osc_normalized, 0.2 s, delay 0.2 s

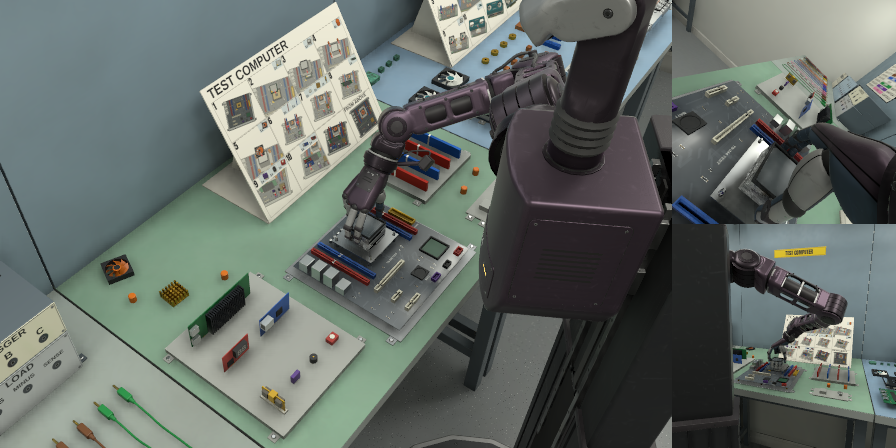R 294 -310 59, 0 0 -100, 51 86 0, 67, tips 13 -1 105, 20 79 106, 5 79 106, -8 34 52, -18 33 48. Base. Camera 248 641 1043, 8 -69 -72, -99 -11 0

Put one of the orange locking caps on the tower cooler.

[-0.005, 0.001, 0.022, 0.000, 0.000, 0.000, -0.64, 0.000, 0.000, 0.000, 0.000, 0.000, 0.000, 0.000, 0.000, 0.000, 0.000, -0.001, 0.009, 0.000, 0.000, 0.000, 0.000, 0.000, 0.000]
